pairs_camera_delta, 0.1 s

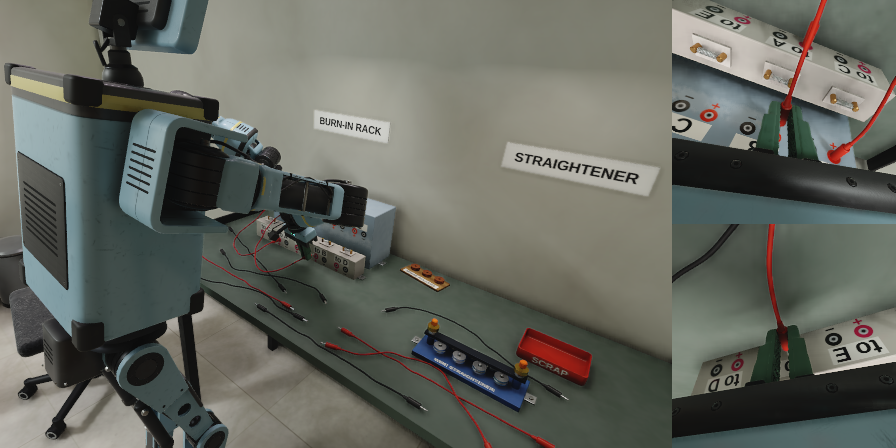R -100 104 1224, 16 79 59, -71 -33 63, 10. L -185 -50 1348, 21 80 57, -83 -16 53, 10. Base. Camera 641, 7 -91 -40

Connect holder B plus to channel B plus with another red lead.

R: position x=+1 y=+10 z=+8 rotation rx=+0.3 ry=-4.8 rz=-2.1 grip=-10 | L: position x=+4 y=+1 z=+8 rotation rx=+0.0 ry=+3.2 rz=+0.8 grip=-10 | base forward=+0 left=+0 turn_left=+0.0
